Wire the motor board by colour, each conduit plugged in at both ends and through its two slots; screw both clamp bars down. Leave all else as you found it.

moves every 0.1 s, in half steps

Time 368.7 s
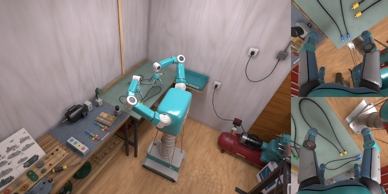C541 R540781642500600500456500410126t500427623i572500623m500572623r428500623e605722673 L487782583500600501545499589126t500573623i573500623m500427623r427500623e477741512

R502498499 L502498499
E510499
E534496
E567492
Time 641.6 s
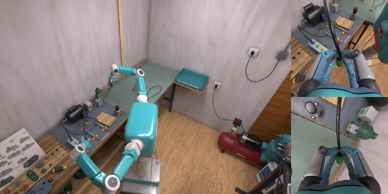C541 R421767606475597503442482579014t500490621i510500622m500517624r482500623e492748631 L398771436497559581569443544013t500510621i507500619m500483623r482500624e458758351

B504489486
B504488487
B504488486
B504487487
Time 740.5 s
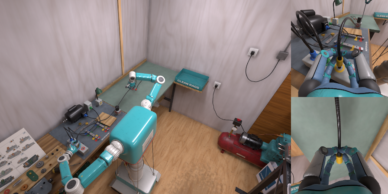C541 R471785620491595529484470594014t500489623i509500622m500517623r482500624e547750606 L363815462517522596570429504013t500510621i509500621m500483624r482500624e398784357

L502504499
L502500499
hold
hold
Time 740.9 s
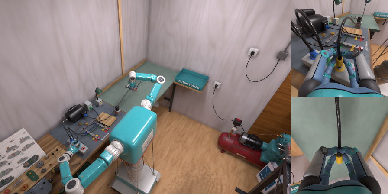C541 R471785620491595529484470594014t500489623i509500622m500517623r482500624e547750606 L363816462517522596571429504013t500510621i509500621m500483624r482500624e398784357

hold
hold
L500500500
L500504500
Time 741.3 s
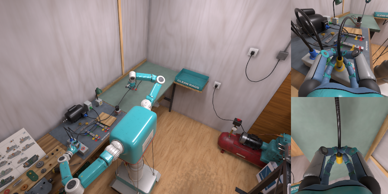C541 R471785620491595529484470594014t500489623i509500622m500517623r482500624e547750606 L363816462517522596571429504013t500510621i509500621m500483624r482500624e398784357

L502508499
L502508499
L502508499
L499512498
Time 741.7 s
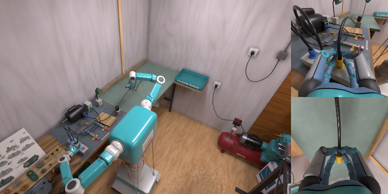C541 R471785620490595529484470594014t500489623i509500622m500517623r482500624e547750606 L363818462517522596571429504013t500510621i509500621m500484624r482500624e398786357

L499516498
L499514498
L499518498
L499522498
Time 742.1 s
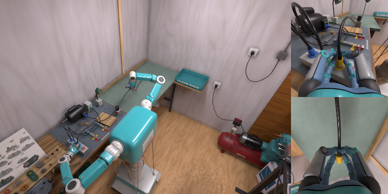C541 R472785620490595529484470594014t500489623i509500622m500517623r482500624e547750606 L363819463517522596571429503013t500510621i509500621m500484624r482500624e398787357

L499522498
hold
hold
hold
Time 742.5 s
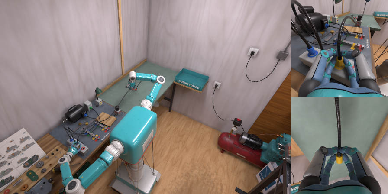C541 R472785619490595529484470594014t500489623i509500622m500517623r482500624e547750606 L363820462517522596571429503013t500510621i509500621m500484624r482500624e398788357

hold
hold
L499510498
L499508498t500480487
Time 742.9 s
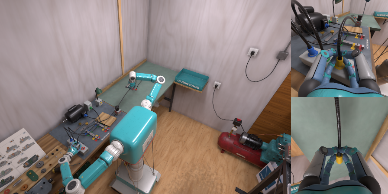C541 R471785620490595529484470594014t500489623i509500622m500517623r482500624e547750606 L363820462517522596571429503013t500510621i509500621m500484624r482500624e398788357

Lt500487492i481500486m500528482r528500483
Lt500502499i499500497m500509494r510500494
L500508500500500500500t500512502i513500502m500495499r496500499
Lt500514502i515500502m500493499r495500499
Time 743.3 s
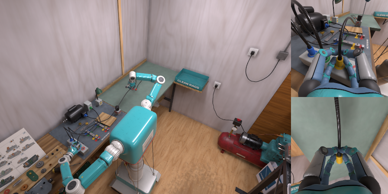C541 R471785620490595529484470594014t500489623i509500622m500517623r482500624e547750606 L363820463518522596571429503021t500516622i514500621m500481623r480500623e398788357

Lt500513503i515500503m500492500r494500500
Lt500506501i508500501m500493500
Lt500501500i502500500r496500500
Lm500495500r496500500
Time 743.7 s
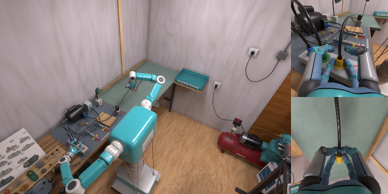C541 R471785620490595529484470594014t500489623i509500622m500517623r482500624e547750606 L363820463518522596571429503034t500525623i525500623m500478622r477500623e398788357

Li499500500m500495501
Lr496500501
Lm500495501
Lm500495501
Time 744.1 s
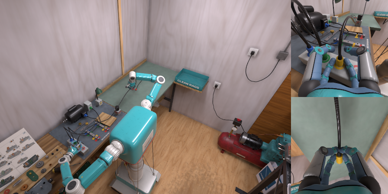C541 R471785620490595529484470594014t500489623i509500622m500517623r482500624e547750606 L363820463517522596571429503034t500524623i524500623m500477622r476500623e398788357

R500496500 L499502494
R503488505 L497494479
R508478509 L493484463m500495502
R511474512 L493468458r501500500e514460488
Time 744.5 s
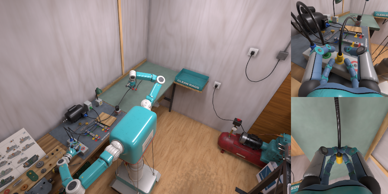C541 R472782621491595529484470594014t500489623i509500622m500517623r482500624e547750606 L362818457517522596571429504038t500524623i524500623m500472624r473500623e399785355

R510472513e503496498 L496450464498500501500m500502500r502500500e513440490
R510474513e502502499 L495418475484504509500m500504499r503500500e511402499
R510476513 L498392488469508515500
R511474515 L510378501459510521500
